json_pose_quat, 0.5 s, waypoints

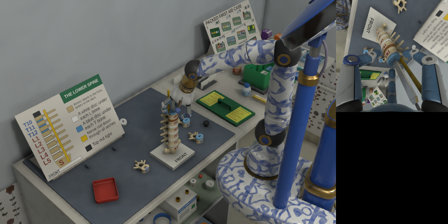R 441 47 1059, 37 -8 -93, 91 -18 38, 57, tips 0 -37 146, 31 18 146, -32 19 146. Base. Camera -268 1214 2102, 43 -67 -61, -85 -53 -1
{"arm": {"position": [0.441, 0.047, 1.059], "rotation": [0.150, 0.760, 0.621, 0.122], "gripper": 0.057, "thumb": [0.000, -0.037, 0.146], "index": [0.031, 0.018, 0.146], "middle": [-0.032, 0.019, 0.146]}, "base": [0.000, 0.000, 0.000]}

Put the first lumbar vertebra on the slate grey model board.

{"arm": {"position": [0.441, 0.047, 1.041], "rotation": [0.146, 0.759, 0.623, 0.117], "thumb": [0.000, -0.036, 0.146], "index": [0.030, 0.017, 0.146], "middle": [-0.031, 0.018, 0.146]}}
